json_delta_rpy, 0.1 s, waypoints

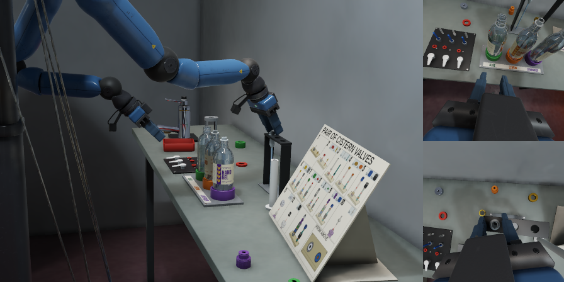R 708 45 1020, 48 13 -87, 26 -97 0, 36. L 355 172 985, 70 -5 -71, -7 -100 0, 32. Base. Camera 49 -1604 1383, 26 94 -23, 97 -26 2

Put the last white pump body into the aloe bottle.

{"right": {"position": {"x": 0.5, "y": -0.3, "z": 0.5}, "rotation": {"roll": 0.0, "pitch": 0.4, "yaw": 0.9}, "grip": 0.11}, "left": {"position": {"x": 0.1, "y": 0.0, "z": -0.1}}, "base": {"forward": 0.4, "left": 0.8, "turn_left": 0.0}}
